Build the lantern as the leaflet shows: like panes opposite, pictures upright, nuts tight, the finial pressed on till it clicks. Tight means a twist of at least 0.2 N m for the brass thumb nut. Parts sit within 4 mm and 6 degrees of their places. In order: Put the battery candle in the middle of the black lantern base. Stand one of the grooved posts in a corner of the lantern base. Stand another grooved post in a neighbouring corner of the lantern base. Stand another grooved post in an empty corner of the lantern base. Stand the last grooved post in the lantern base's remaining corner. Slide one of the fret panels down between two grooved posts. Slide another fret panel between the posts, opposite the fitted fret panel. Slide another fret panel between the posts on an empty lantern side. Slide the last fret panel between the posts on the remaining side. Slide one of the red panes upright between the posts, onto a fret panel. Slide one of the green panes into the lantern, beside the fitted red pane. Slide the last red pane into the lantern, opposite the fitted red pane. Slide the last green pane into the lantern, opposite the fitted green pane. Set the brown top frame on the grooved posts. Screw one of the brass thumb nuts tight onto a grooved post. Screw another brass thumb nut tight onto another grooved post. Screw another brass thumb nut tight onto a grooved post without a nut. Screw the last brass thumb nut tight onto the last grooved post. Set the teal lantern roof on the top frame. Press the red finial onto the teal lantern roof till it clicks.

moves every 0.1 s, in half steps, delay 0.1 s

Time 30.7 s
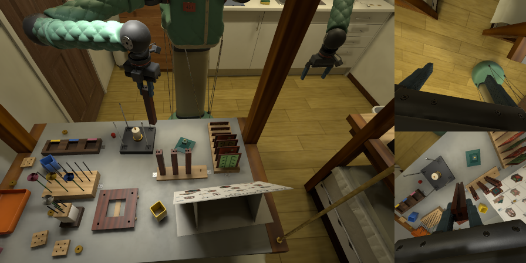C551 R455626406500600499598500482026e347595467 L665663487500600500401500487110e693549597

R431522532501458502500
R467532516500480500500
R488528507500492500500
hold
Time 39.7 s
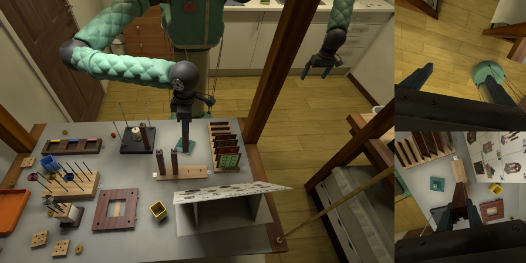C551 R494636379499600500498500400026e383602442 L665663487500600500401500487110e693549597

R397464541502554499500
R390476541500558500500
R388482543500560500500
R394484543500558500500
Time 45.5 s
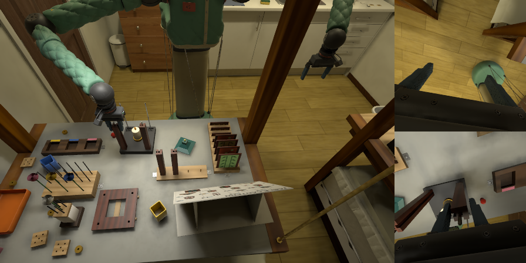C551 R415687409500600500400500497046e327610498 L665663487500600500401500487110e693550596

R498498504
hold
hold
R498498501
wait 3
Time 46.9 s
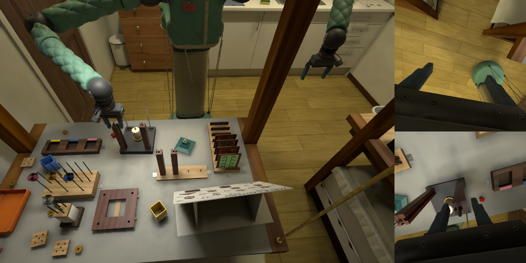C551 R415677409500600500400500496046e326608498 L665663487500600500401500487110e693550596

R547420478500468500500e525494452
R577448462500446500500e547508421
R598474453503434500500e565518402
R601488450500432500500e572524404
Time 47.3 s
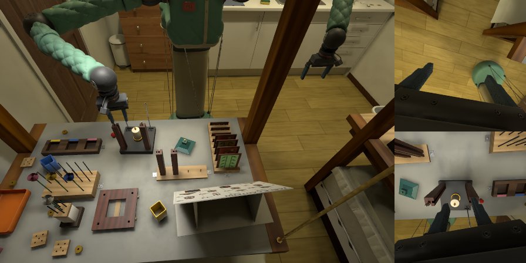C551 R430665402500600500407500463046e334608485 L665663487500600500401500487110e693550596

R601496450500432500500e578520405
R596500454500432500500
R599502454499432498500
R601508453499430498500
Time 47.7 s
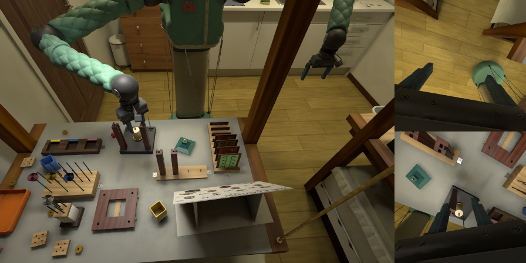C551 R451665392500600500436500423046e350611468 L665663487500600500401500487110e693549597

R600516452500430500500
R601520450500432500500
R597524451499434498500
R588528456497438500500
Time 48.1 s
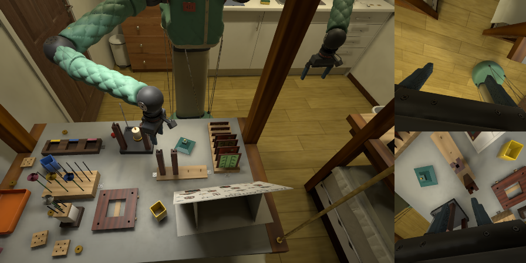C551 R473670381500600501481501402046e368615453 L665663487500600500401500487110e693549597

R569530468497450500500
R545526480499468498500
R518516491499484498500
hold
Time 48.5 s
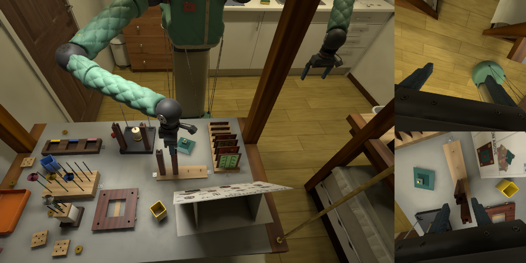C551 R484676376500600500507500400046e379617447 L665663487500600500401500487110e693549597

hold
hold
R500512503
R500528503500502500500
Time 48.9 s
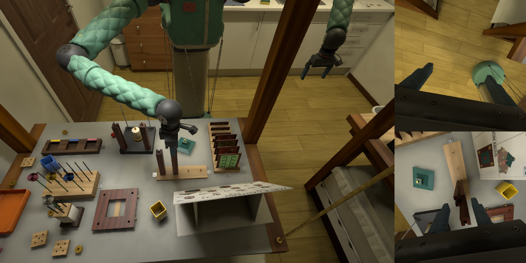C551 R484677376500600500508500400046e379617447 L665663487500600500401500487110e693549597

R500542503
R498544501
R497540502
R496530501
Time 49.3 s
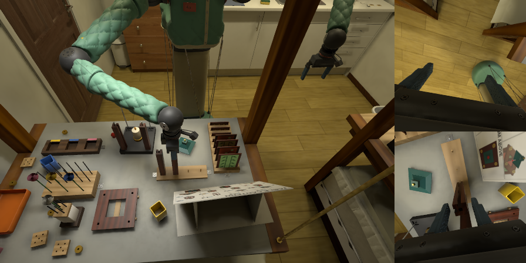C551 R484686376500600500507500400046e380621448 L665663487500600500401500487110e693549597

R497518502
hold
hold
hold
hold
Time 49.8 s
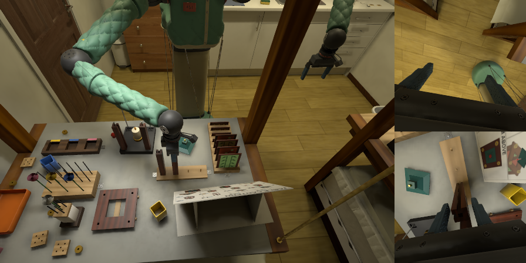C551 R484688376500600500507500400046e380622448 L665663487500600500401500487110e693549597

R497496502500500500464
hold
hold
R498498501
hold
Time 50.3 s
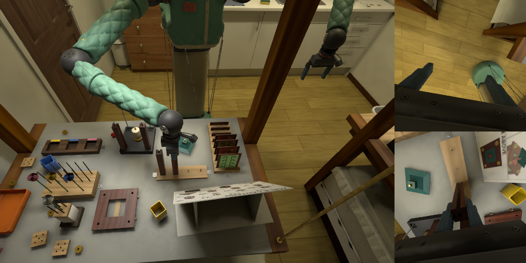C551 R484688376500600500507500400026e380622448 L665663487500600500401500487110e693549597

hold
R498478501
R497456502
R497428502
R497406502
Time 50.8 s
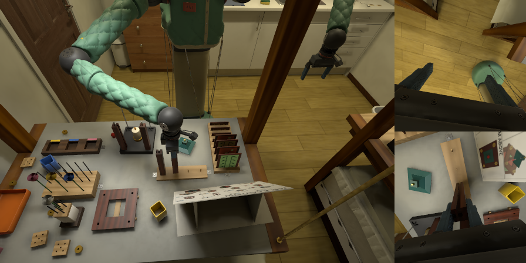C551 R484681376500600500507500400026e379619448 L665663487500600500401500487110e693549597

R497390502e502450486
R497388505500502500500
R495390504
R494386505500504500500
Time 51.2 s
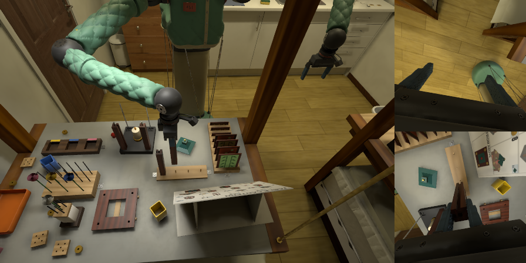C551 R484658376500600500506500400026e377609446 L665663487500600500401500487110e693549597

R489390509500506500500
R481394518500510500500
R463408534500522500500
R444424552502534499500
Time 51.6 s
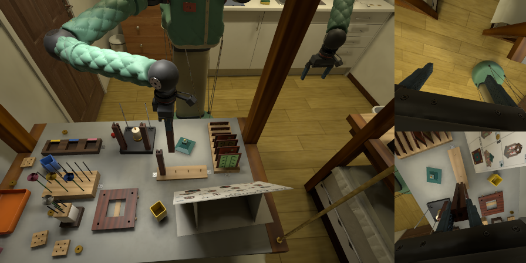C551 R480636380500600499497499400026e373600447 L665663487500600500401500487110e693549597

R427448566502546499500
R422466572500550500500
R419478575500552500500
R417480576502554499500
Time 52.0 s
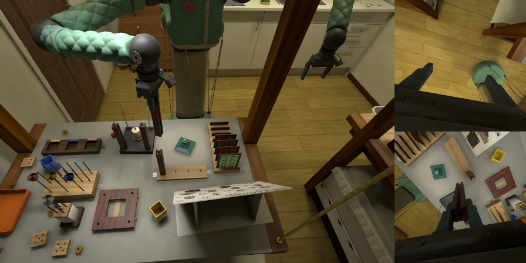C551 R464628394500600499463499407026e357597458 L665662487500600500401500487110e693549597

R420486576503554500500
R418490577503554500500
R417496576500554500500e432490575
R417498576500554500500e433488579
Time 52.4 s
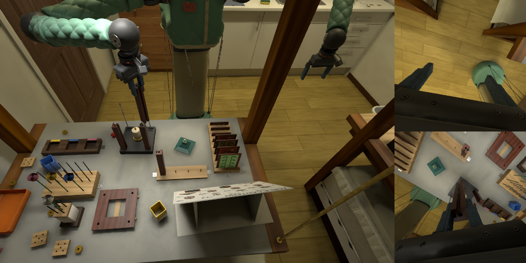C551 R448626409500600499430500428026e341595474 L665663487500600500401500487110e693549597

R417498579500554500500e436488584
R416498577502554499500
R417498576502554499500
R417504576503554500500
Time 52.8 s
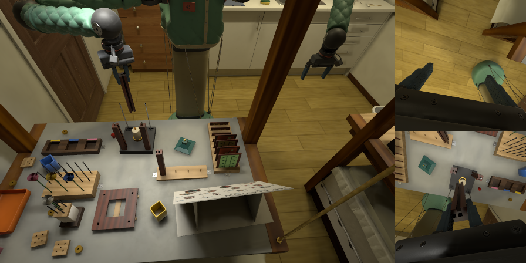C551 R430626425500600500408500461026e326592494 L665663487500600500401500487110e693550596

R422508572501550502500
R428514567500546500500
R444524552500536500500
R465528533500522500500
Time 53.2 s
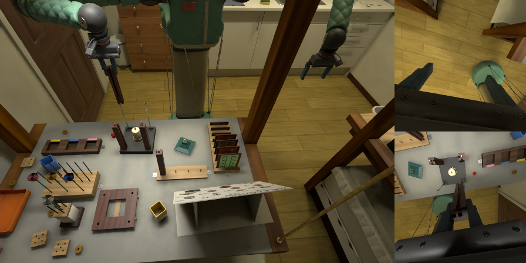C551 R416629438500600500400500493026e317589515 L665663487500600500401500487110e693550596

R484518515500510500500
hold
hold
hold
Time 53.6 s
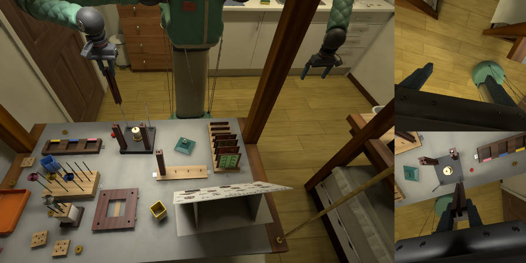C551 R414632440500600500400500497026e315589518 L665663487500600500401500487110e693550596

hold
R498498504
hold
hold
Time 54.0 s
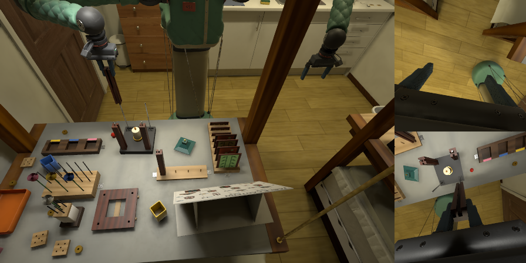C551 R414632440500600500400500497026e315589518 L665663487500600500401500487110e693550596

R500498503
hold
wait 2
R498500504
R497502505
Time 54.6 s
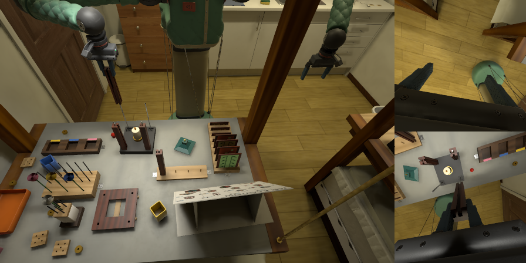C551 R414632440500600500400500497026e315589518 L665663487500600500401500487110e693550596

R498502504
R498502504
R500504503
R500504503
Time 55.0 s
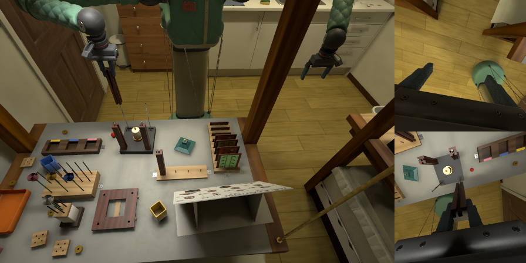C551 R414634440500600500400500497026e315589519 L665663487500600500401500487110e693550596

R500506503
R498508501
hold
hold
